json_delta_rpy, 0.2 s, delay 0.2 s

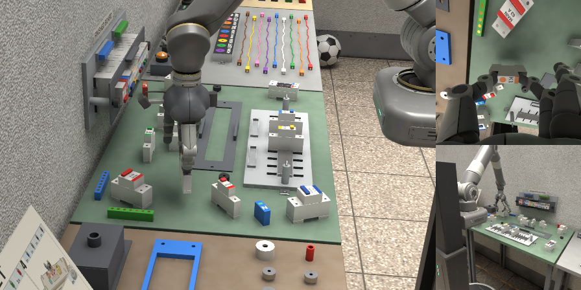R 588 177 110, 0 0 -100, 25 -97 0, 37, tips 0 -32 175, 30 99 175, 0 28 177, -30 107 171. Camera 417 1530 837, 7 -89 -45, -100 -9 4

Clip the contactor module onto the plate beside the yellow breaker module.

{"arm": {"position": {"x": -32.0, "y": -40.6, "z": 17.6}, "rotation": {"roll": 0.1, "pitch": -0.1, "yaw": 11.6}, "grip": 0.14}}
